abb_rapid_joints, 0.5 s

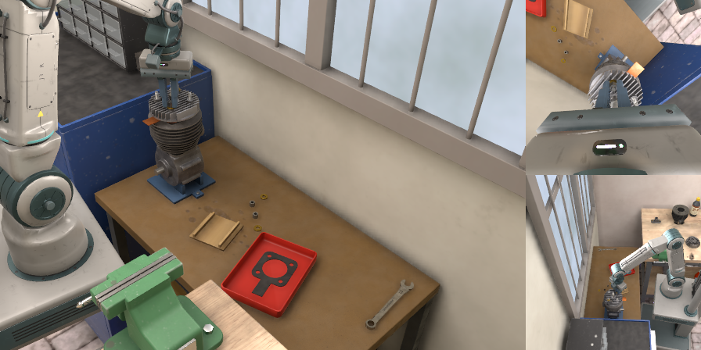R joints -11 8 16 116 -2 57 155, 424 172 277, -1 0 -100, -79 61 1, 12. Torso joints 502. Base. Camera -38 -881 943, 45 65 -61, 83 -56 2
MoveAbsJ [-10.9,8.5,15.6,115.5,-2.4,56.5,155.2], vmax, fine, tool0;
g_MoveTo 11.6;
Set_torso [502.0];
Set_base [0.0,0.0,0.0];

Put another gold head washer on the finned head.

MoveAbsJ [-10.9,8.4,15.7,115.6,-2.3,56.3,155.7], vmax, fine, tool0;
g_MoveTo 23.6;
